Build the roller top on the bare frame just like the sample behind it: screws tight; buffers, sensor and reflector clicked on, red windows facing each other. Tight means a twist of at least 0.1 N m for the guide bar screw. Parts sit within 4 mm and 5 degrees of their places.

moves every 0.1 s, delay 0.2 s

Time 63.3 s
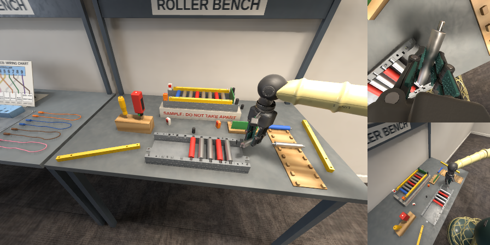C537 R574610371501600500554499416023e663543291

R434500502500473501500
R433499502500473501500e460501541
R433500502500473501500
R434501502500473501500
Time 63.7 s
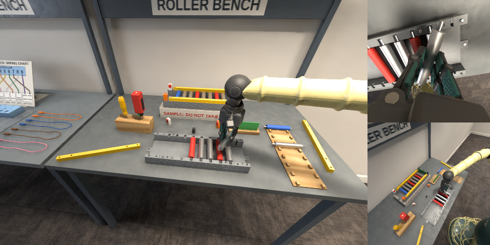C537 R546611371501600500584499445023e647540309

R436502502501477501500
R440505502501484501500
R453508502500490501500
R471512501
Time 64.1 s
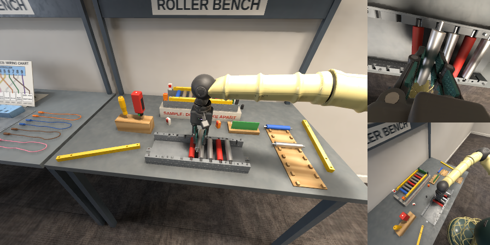C537 R517611372501600500598499480023e627540326

R486511500
hold
R499501500
hold
